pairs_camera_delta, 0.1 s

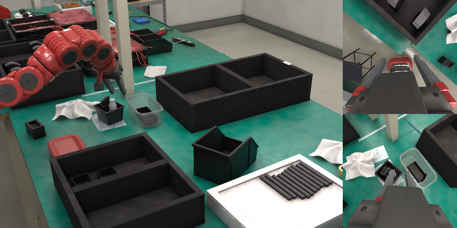R -173 -75 1381, 16 48 86, 97 10 -23, 29. L -644 -154 1471, 3 89 46, 95 12 -30, 80. Camera 675, -3 -89 -46

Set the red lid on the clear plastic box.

R: position x=-37 y=+12 z=-21 rotation rx=-1.5 ry=-24.8 rz=-12.4 | L: position x=+0 y=+0 z=+0 rotation rx=+0.1 ry=+0.1 rz=-0.1
